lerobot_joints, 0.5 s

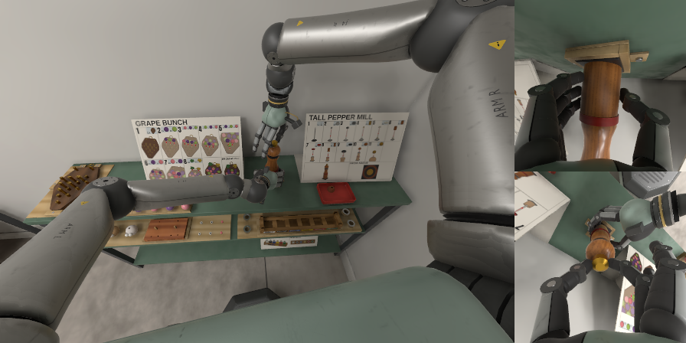R joints 121 22 -123 83 -74 31 24, 603 -173 231, 0 0 -100, -55 84 0, 20, tips 0 -20 144, 23 78 145, 0 18 146, -23 77 145. L joints 70 11 -102 94 -14 -53 12, 597 -171 58, 71 -44 -56, 51 86 -2, 52, tips 0 36 145, 23 -31 146, 0 -34 146, -23 -31 146. Torso joints 762. Base. Camera 132 -16 636, 64 -13 -76, -19 -98 0
{"right_j1.pos": 121.4, "right_j2.pos": 21.7, "right_j3.pos": -123.0, "right_j4.pos": 83.1, "right_j5.pos": -73.6, "right_j6.pos": 31.0, "right_j7.pos": 24.4, "right_grip.pos": 16, "right_thumb_x.pos": 0.0, "right_thumb_y.pos": -19.8, "right_thumb_z.pos": 144.0, "right_index_x.pos": 23.0, "right_index_y.pos": 77.7, "right_index_z.pos": 144.9, "right_middle_x.pos": 0.0, "right_middle_y.pos": 18.1, "right_middle_z.pos": 145.5, "right_ring_x.pos": -23.0, "right_ring_y.pos": 77.2, "right_ring_z.pos": 145.5, "left_j1.pos": 70.0, "left_j2.pos": 10.6, "left_j3.pos": -102.3, "left_j4.pos": 93.8, "left_j5.pos": -14.2, "left_j6.pos": -53.1, "left_j7.pos": 11.8, "left_grip.pos": 41, "left_thumb_x.pos": 0.0, "left_thumb_y.pos": 35.6, "left_thumb_z.pos": 144.8, "left_index_x.pos": 23.0, "left_index_y.pos": -30.9, "left_index_z.pos": 146.2, "left_middle_x.pos": 0.0, "left_middle_y.pos": -33.7, "left_middle_z.pos": 145.7, "left_ring_x.pos": -23.0, "left_ring_y.pos": -30.7, "left_ring_z.pos": 146.4, "t1.pos": 762.4, "forward.pos": 0.0, "left.pos": 0.0, "turn_left.pos": 0.0}

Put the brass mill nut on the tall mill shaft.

{"right_j1.pos": 121.1, "right_j2.pos": 21.7, "right_j3.pos": -122.7, "right_j4.pos": 82.7, "right_j5.pos": -74.1, "right_j6.pos": 31.0, "right_j7.pos": 85.5, "right_grip.pos": 4, "right_thumb_x.pos": 0.0, "right_thumb_y.pos": -8.8, "right_thumb_z.pos": 139.9, "right_index_x.pos": 23.0, "right_index_y.pos": 77.3, "right_index_z.pos": 145.1, "right_middle_x.pos": 0.0, "right_middle_y.pos": 0.8, "right_middle_z.pos": 138.5, "right_ring_x.pos": -23.0, "right_ring_y.pos": 77.1, "right_ring_z.pos": 145.6, "left_j1.pos": 70.0, "left_j2.pos": 10.4, "left_j3.pos": -102.7, "left_j4.pos": 93.5, "left_j5.pos": -14.2, "left_j6.pos": -53.3, "left_j7.pos": 11.5, "left_grip.pos": 29, "left_thumb_x.pos": 0.0, "left_thumb_y.pos": 7.7, "left_thumb_z.pos": 136.6, "left_index_x.pos": 23.0, "left_index_y.pos": -18.7, "left_index_z.pos": 144.1, "left_middle_x.pos": 0.0, "left_middle_y.pos": -17.1, "left_middle_z.pos": 142.4, "left_ring_x.pos": -23.0, "left_ring_y.pos": -16.7, "left_ring_z.pos": 143.2, "t1.pos": 761.8, "forward.pos": 0.1, "left.pos": 0.0, "turn_left.pos": 0.0}
